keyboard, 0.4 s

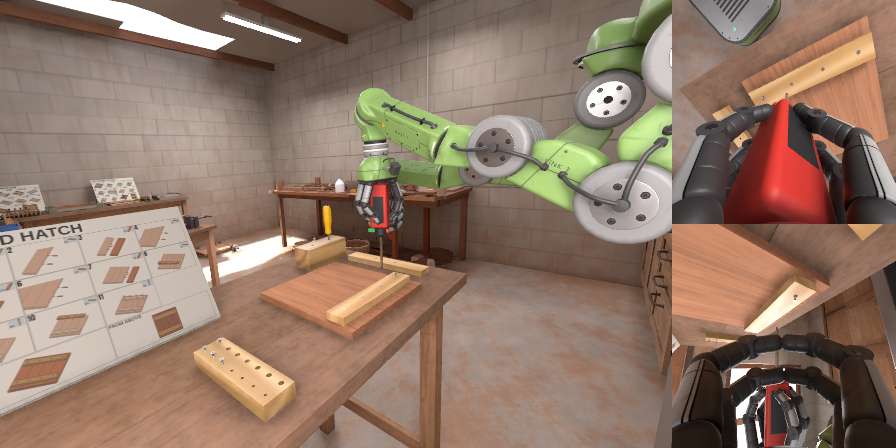R 134 208 863, -10 64 -76, 99 0 -13, 0, tips 18 -8 130, 18 5 130, -18 6 130, -18 -7 130. L 101 151 742, 4 100 3, -93 5 -35, 18, tips 21 16 144, 18 -18 145, -18 -16 145, -18 17 145. Base. Camera 364, -1 21 98, 100 6 0

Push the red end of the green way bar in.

L> a3 f9 s6 e14 x15
